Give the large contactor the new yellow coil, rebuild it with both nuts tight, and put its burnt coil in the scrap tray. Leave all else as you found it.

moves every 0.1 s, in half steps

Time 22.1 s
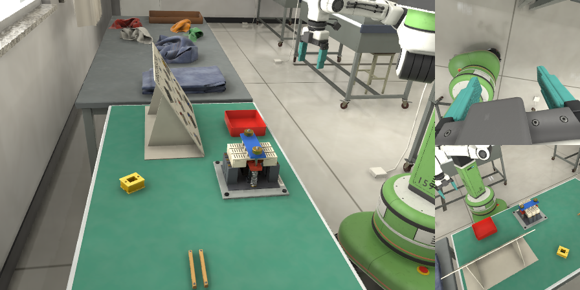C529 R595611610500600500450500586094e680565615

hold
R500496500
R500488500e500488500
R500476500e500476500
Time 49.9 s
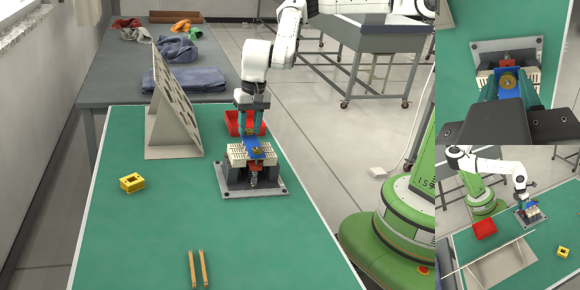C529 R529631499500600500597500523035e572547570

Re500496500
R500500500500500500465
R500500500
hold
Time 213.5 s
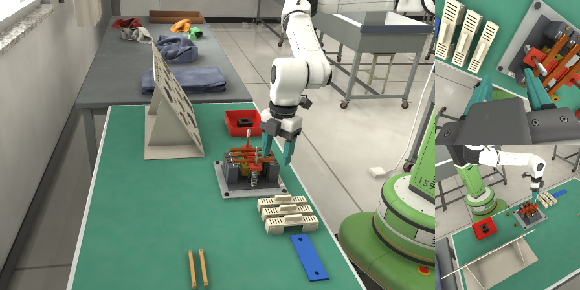C529 R546634465500600500420500560054e563543546

R526532395500424500500
R526532395500424500500e495518392
R525530399500426500500e500510399
R523528408500432500500e506514406
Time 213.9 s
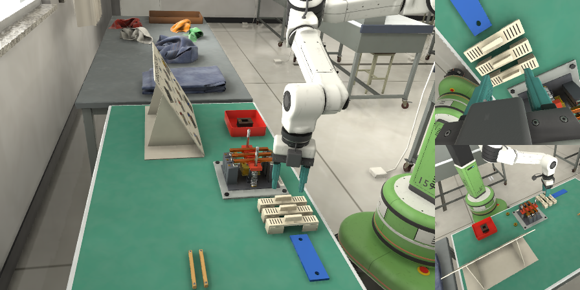C529 R551641443500600501400500509054e562547523

R519524425498446500500e509516426
R514516447498462500500
R508508473500478502500
R503502489
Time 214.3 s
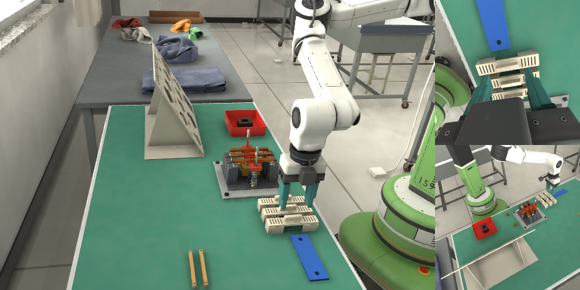C529 R554645433500600501401500484054e564550511

hold
hold
R500514502
R500528502
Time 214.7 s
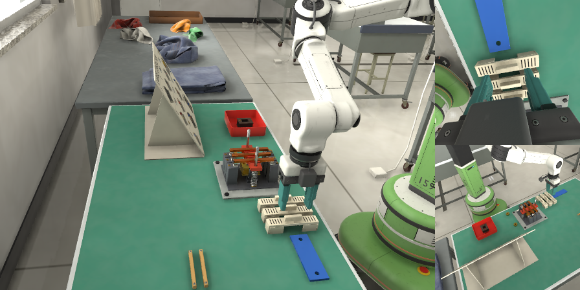C529 R554646434499600501401500485054e564550511

R500538500
R500536500
R500532500
R500522500
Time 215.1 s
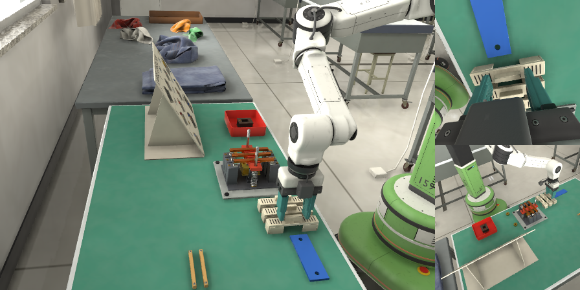C529 R554654433500600501401500485054e566556509

R500512500
hold
hold
R500498500498500500460
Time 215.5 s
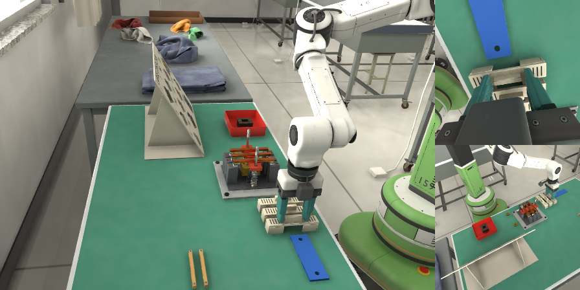C529 R554655433499600501401499485054e566557509

R500498500498500500460
R500500502500500500460
hold
R502500500500500500460
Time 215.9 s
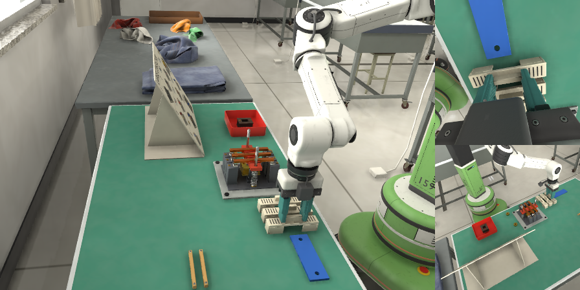C529 R554655434499600500401499485044e566557509

R500498500500500500460
R500498500500500500490
R500498500500500500490
R500498500500500500490
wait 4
R500476502e494482501
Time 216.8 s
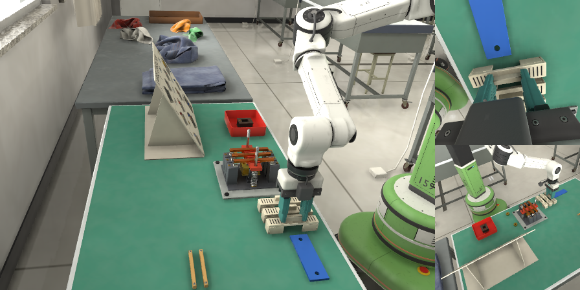C529 R554655434499600500401499485043e566557509

R500454502e490464509
R496436509e486456520
R492432518e486458526
R485428532e485452541
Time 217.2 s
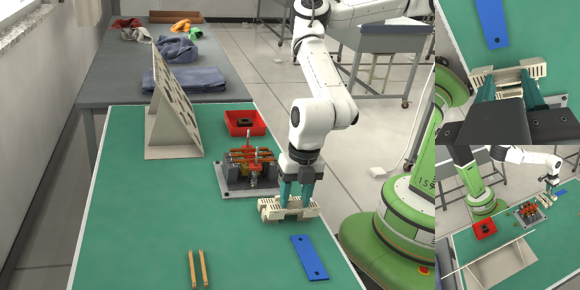C529 R553643435499600500401499485043e563548513

R480430544e487454548
R473436560e490456562
R466444572e493456574
R464448581e498456577
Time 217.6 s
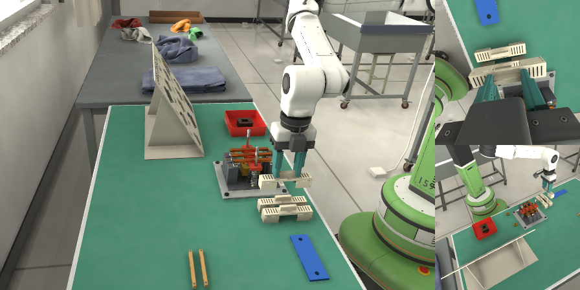C529 R547629447499600500401499485043e561538527

R462448583e502456578
R460446582
R464458583
R464462581
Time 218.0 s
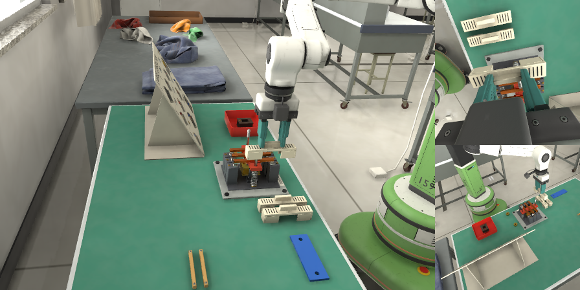C529 R539619465499600500401499485043e562530543

R465480576e514478558
R471510560
R480536544
R488550526
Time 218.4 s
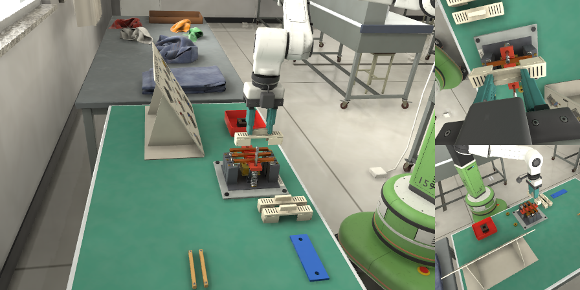C529 R533620478500600500401500485043e564530552

R493556514
R499550504
R500538500500500500500e497520488
R500520500
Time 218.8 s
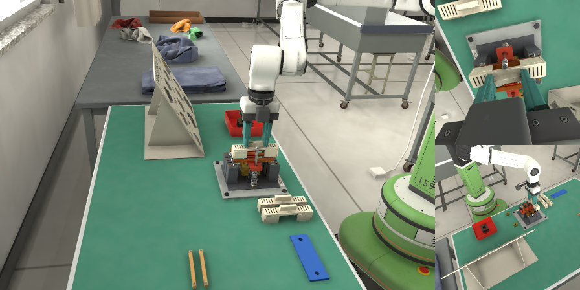C529 R532631480500600500401500485043e564537552

hold
hold
hold
hold
R500502500
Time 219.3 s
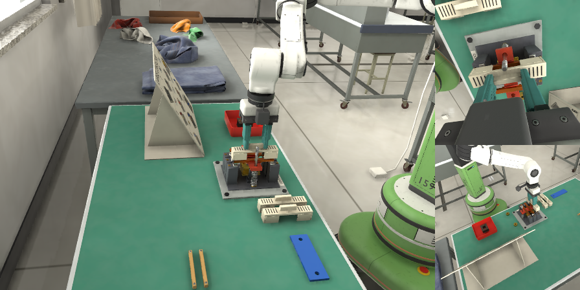C529 R532631480500600500401500485043e564537552

R500506500
R500510500
R500510500
R500510500
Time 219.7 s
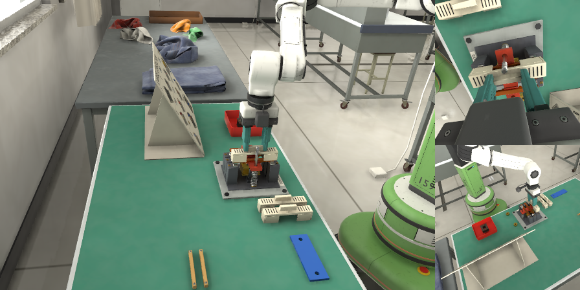C529 R532633480500600500401500485043e564538551

R500508500
R500508500
R502510500
R502510500
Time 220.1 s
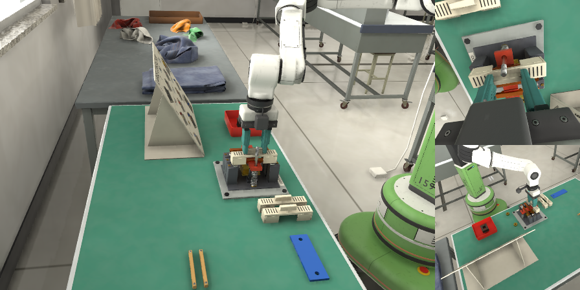C529 R532636480500600500401500485043e564540551

R500508500
R500508500
R500508500
hold
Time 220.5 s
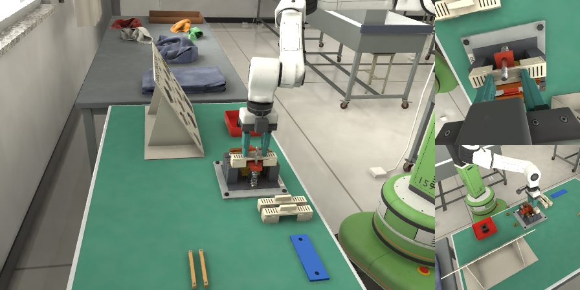C529 R532637480499600500401499485043e564541551

R500498500
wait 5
R500500502500500500514
R500500502500500500511
hold
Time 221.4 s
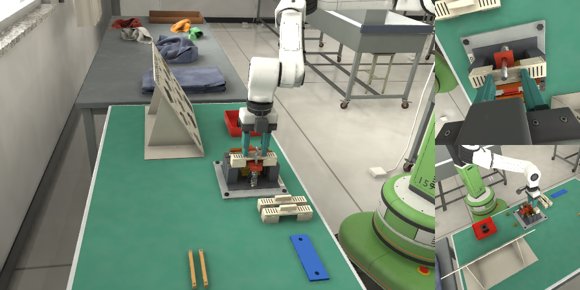C529 R532637480500600500401500485043e564541551

hold
hold
hold
R500498500
R502482500
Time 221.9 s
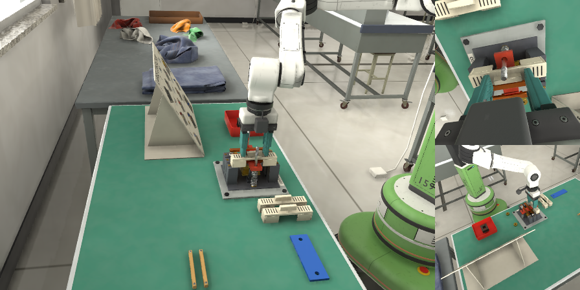C529 R532637480500600500401500485054e564541551

R501460498
R505446488
R513448476
R525470457e492484473
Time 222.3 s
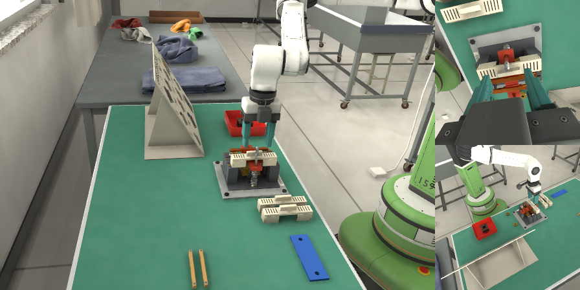C529 R533628478499600500401500485054e564536551

R535498440e489500455
R540524429e491520445
R541540424e490532434
R543554422e493540430
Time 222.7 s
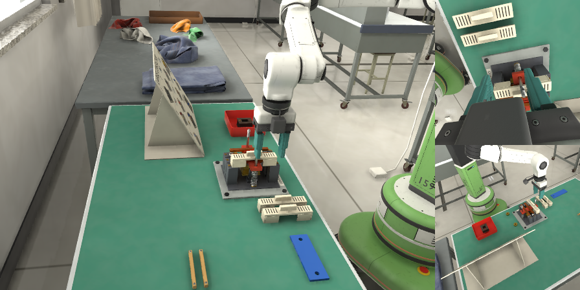C529 R541631463500600500401500485054e562539540

R543550422
R540540427
R538542435
R527530448
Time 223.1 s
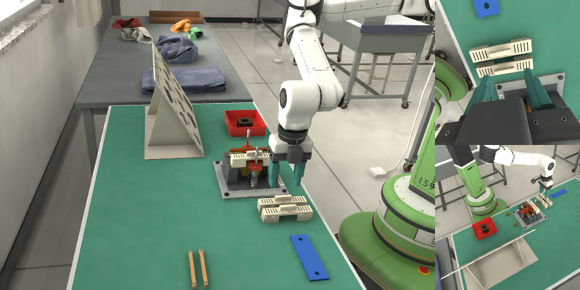C529 R550641448500600501401500485054e562548525

R520522464
R510510481
hold
R500500500
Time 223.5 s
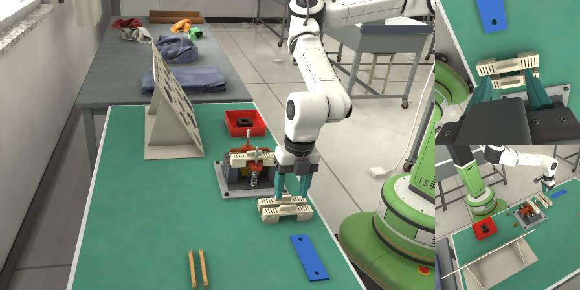C529 R552644443500600500401500485054e563550521

hold
hold
hold
R500512500e501502496
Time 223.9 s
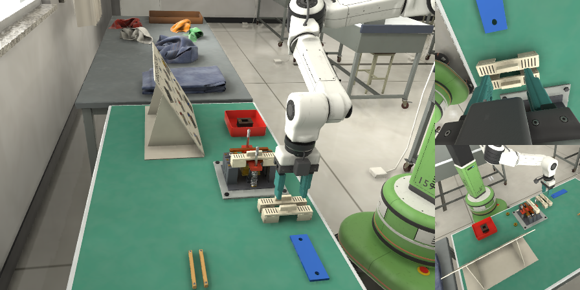C529 R552645443500600500401500485054e563551521

R500528500e504514493
R502538500e506522490
R500538500e506522492
R500532500e505518495
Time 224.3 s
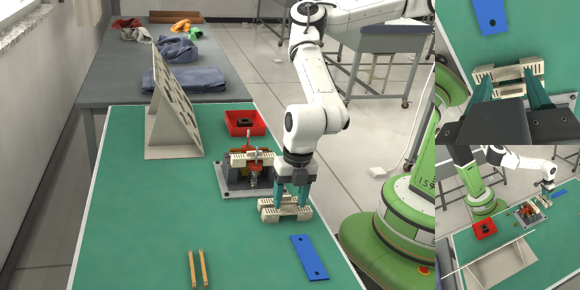C529 R553653443500600500401500485054e564554519

R500522500
R500510500
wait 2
R502500500500500500460
R502500500500500500460
R500500500500500500460
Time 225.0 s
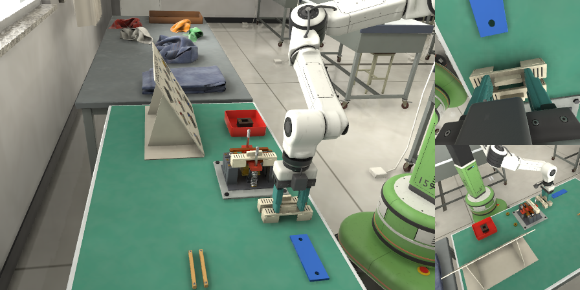C529 R552655443500600500401500485054e564556518

hold
hold
hold
hold
R500498500500500500460
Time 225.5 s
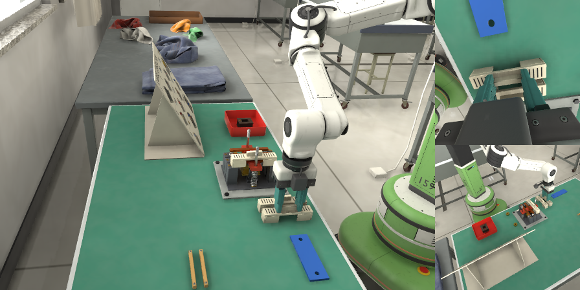C529 R552655443500600500401500485043e564556518

R500498500500500500490
R500498500500500500490
R500498500500500500490
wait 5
R502478501
R500454502
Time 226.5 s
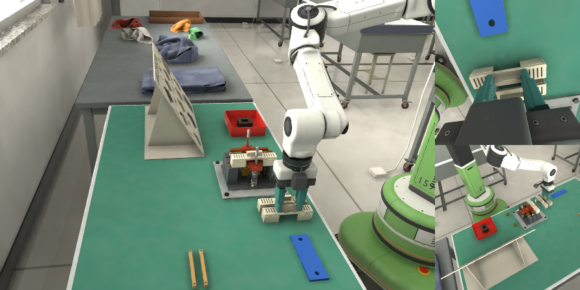C529 R553653443500600500401500485043e564555519

R499438502
R499434504e490454519
R497430511e490452519
R491428521e492454527
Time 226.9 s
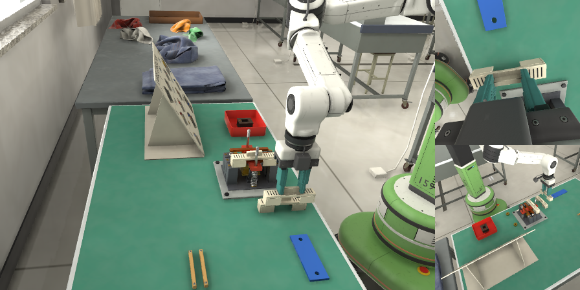C529 R552639444499600500401499485043e562547523

R485430530e493450541
R480432544
R473440558
R465448570
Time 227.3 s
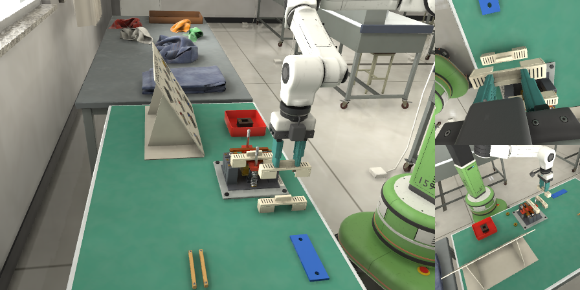C529 R548625453499600500401499485043e561537533

R462462581e507466572
R459470588e511466573
R456476593e514474577
R456482591e519482571
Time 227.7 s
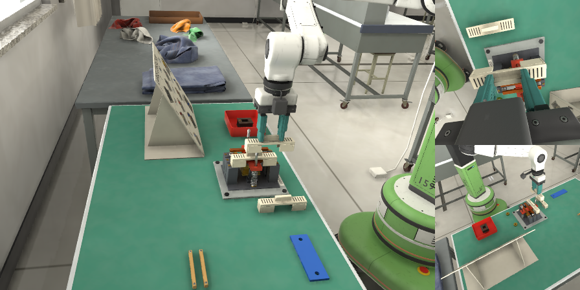C529 R539618471500600500401500485043e563530549

R462504581e515498554
R469526567e513512544
R478542546e508522523
R488556526e504532509
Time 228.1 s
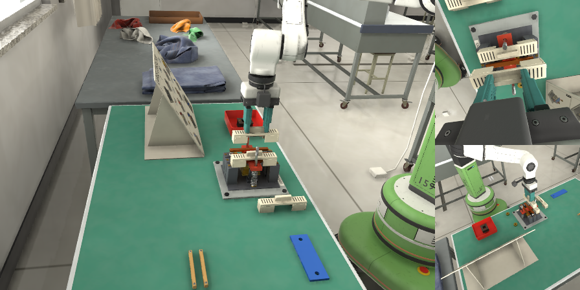C529 R532623486500600500401500485043e566532558

R494548510
R497538503
R502524500
hold
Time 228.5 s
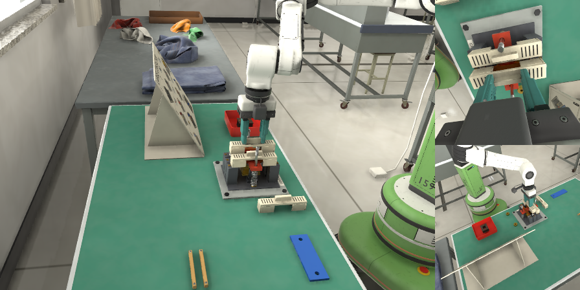C529 R531631487500600500401500485043e566538558

hold
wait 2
R500502500
R498506500
R500510500
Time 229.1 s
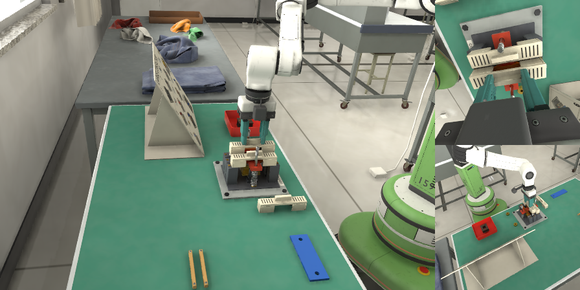C529 R531632487500600500401500485043e566538557

R500510500
R500510500
R500508500
R500508500
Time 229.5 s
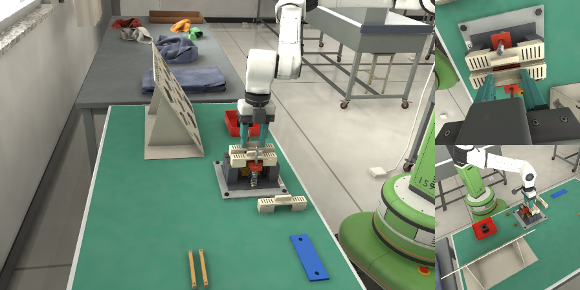C529 R531634487500600500401500485043e566540557

R500508500
R500510500
R500510500
R502510500
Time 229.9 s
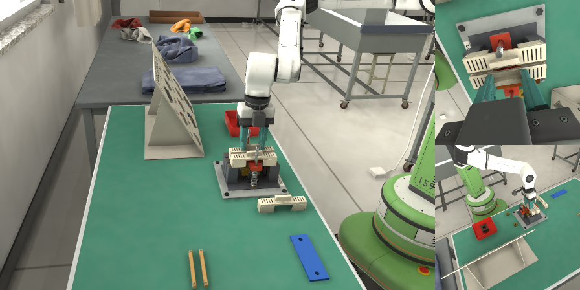C529 R531637487500600500401500485043e566541557

R502508500
hold
R500498500
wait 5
R500500500500500500514
R500500500500500500511
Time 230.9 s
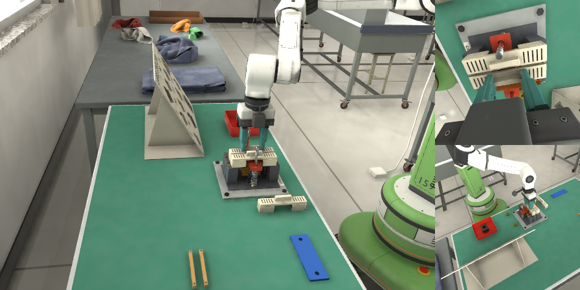C529 R531637487500600500401500485043e566542557

hold
hold
hold
hold
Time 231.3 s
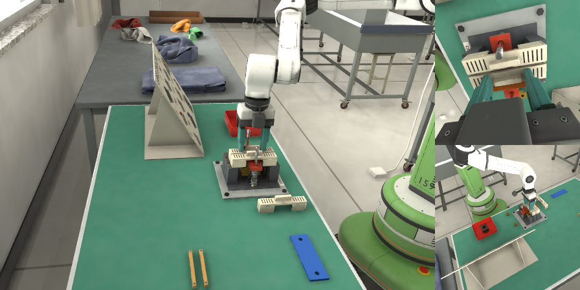C529 R531637487500600500401500485054e566542557

R502490500
R502468500
R504448493
R512440481
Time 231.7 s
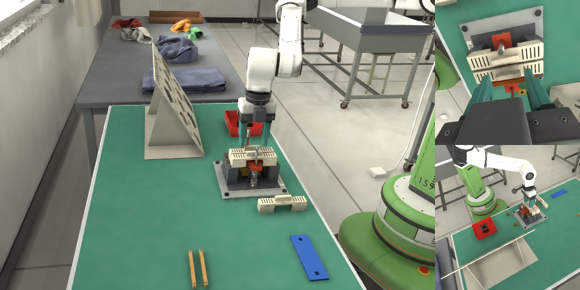C529 R532631486500600500401500485054e566539558

R522448462
R535470438500500498500e487482462
R544494419e485500446
R551512412e485514436
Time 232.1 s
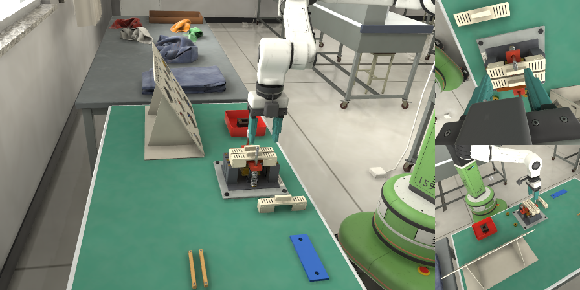C529 R538625474500600500401500485054e564535551

R551524412e487526429
R549538414e491536426
R543546424e494536433
R531564447e500544449
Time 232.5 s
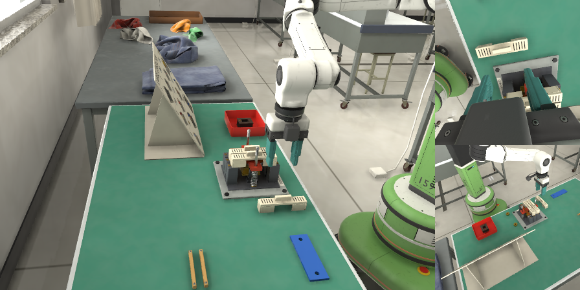C529 R548632456500600500401500485054e562542535

R517566469
R507554486
R503536497
R500516500
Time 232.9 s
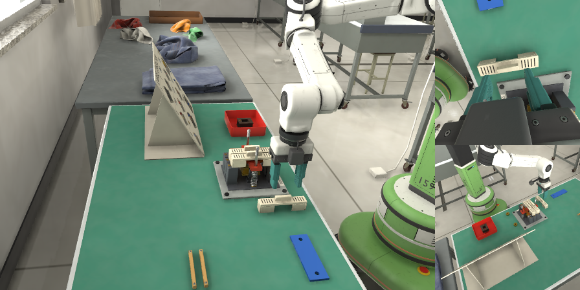C529 R551644452501600500401501485054e563550530

R500504500
hold
hold
R500512500
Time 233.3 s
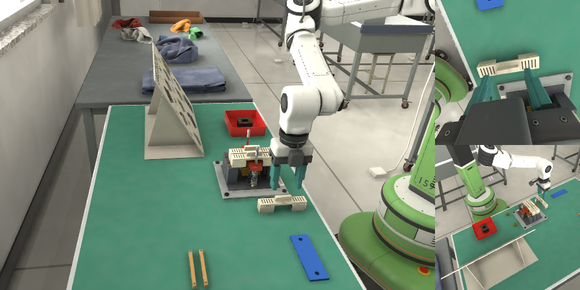C529 R551645452500600500401500485054e563550530

R500528500
R500538500
R500538502
R500532502e504514493
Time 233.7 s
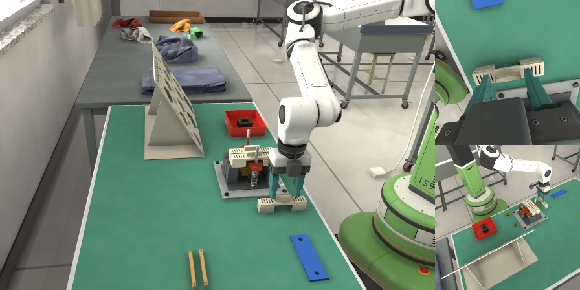C529 R551653452501600500401501485054e564555529

R500522500
R502512500
hold
hold
R498498500500500500460
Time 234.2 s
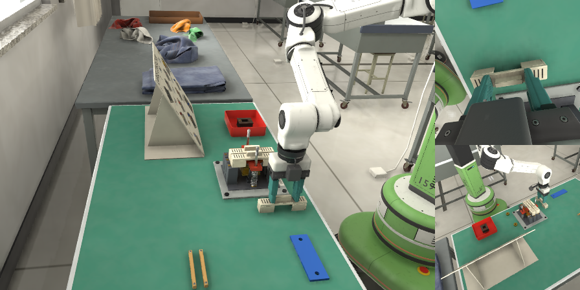C529 R551655452500600500401500485054e564557528

R498498500500500500460
R500498500500500500460
hold
R500500500500500500460
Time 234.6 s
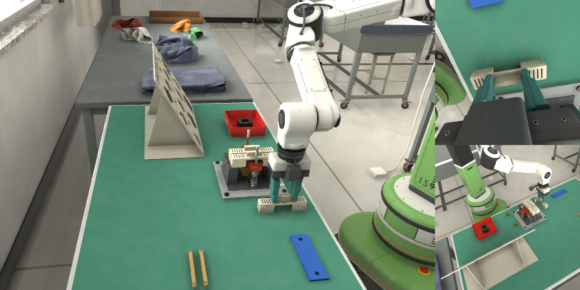C529 R551655452500600500401500485044e564557528

R500500500500500500490
R500500500500500500490
R500500500500500500490
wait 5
R502476501
R502450501
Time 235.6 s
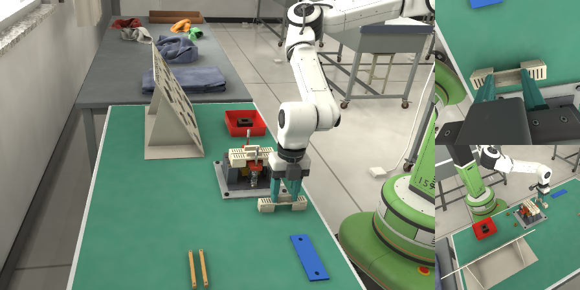C529 R551653452500600500401500485043e564556528

R500434500
R499430502e490456511
R496428507e492452516
R493424514e493450522
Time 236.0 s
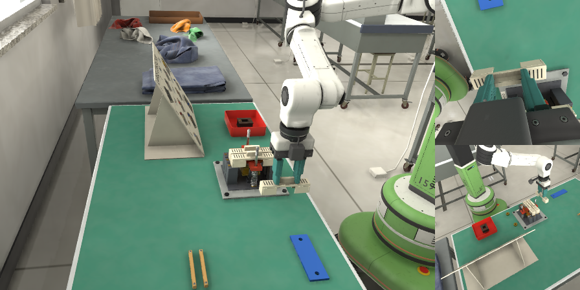C529 R551639453500600500401500485043e562547532

R488426526e495450532
R482426537e499446546
R474432554e503454555
R467440568
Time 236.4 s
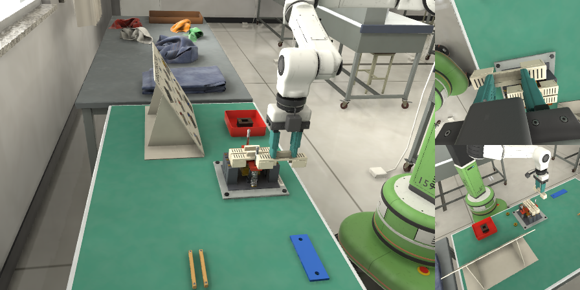C529 R547623461500600500401500485043e562536541

R460452582e513460571
R456464591
R453476594
R456490591e521482561
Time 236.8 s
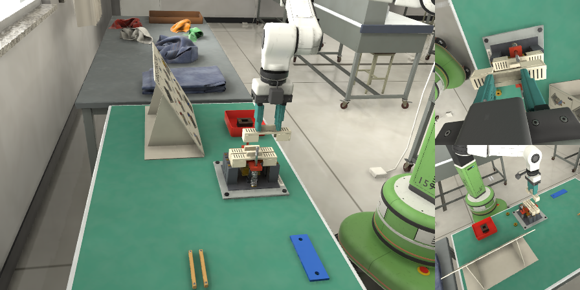C529 R538615479501600500401500485043e566530556

R461514577
R469538561
R481556540
R489560523
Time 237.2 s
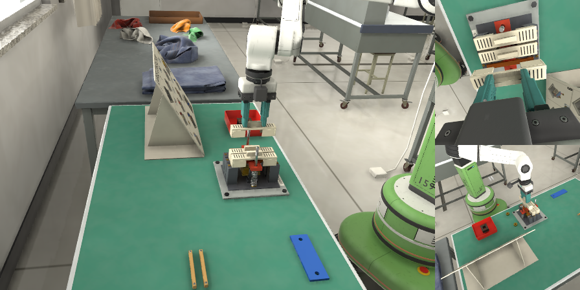C529 R531622492501600500401501485043e569533564

R496554509
R499542502
R500522500
hold
